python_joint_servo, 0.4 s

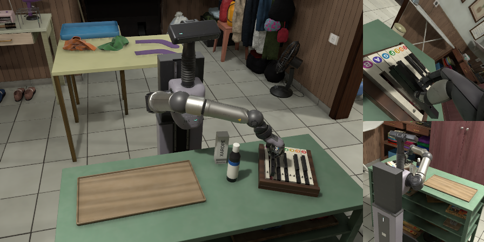R joints 120 -7 69 67 -51 -44 3, 479 260 112, -4 4 -100, 45 89 2, 8, tips 13 30 104, 20 50 105, 6 50 105, -8 36 47. Torso joints 666. Base. Camera 1377 -358 945, -81 20 -55, 23 97 2
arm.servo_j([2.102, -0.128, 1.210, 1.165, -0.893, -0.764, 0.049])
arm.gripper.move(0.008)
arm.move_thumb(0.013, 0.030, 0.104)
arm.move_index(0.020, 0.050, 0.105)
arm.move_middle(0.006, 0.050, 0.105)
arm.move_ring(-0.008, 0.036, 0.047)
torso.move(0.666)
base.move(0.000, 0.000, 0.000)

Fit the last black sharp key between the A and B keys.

arm.servo_j([2.104, -0.145, 1.201, 1.184, -0.897, -0.736, 0.071])
arm.gripper.move(0.000)
arm.move_thumb(0.014, 0.046, 0.098)
arm.move_index(0.019, 0.043, 0.103)
arm.move_middle(0.005, 0.042, 0.102)
